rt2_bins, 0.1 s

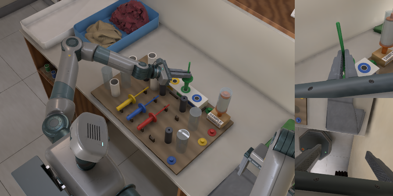R 379 -468 478, 0 0 -100, 0 -100 0, 128. L 753 149 192, 82 -46 -34, -49 -87 0, 7. Base. Camera -145 -535 1461, 41 45 -80, 74 -67 0

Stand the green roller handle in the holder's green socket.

0 128 128 128 128 128 128 0 128 128 124 128 128 128 255 128 128 128
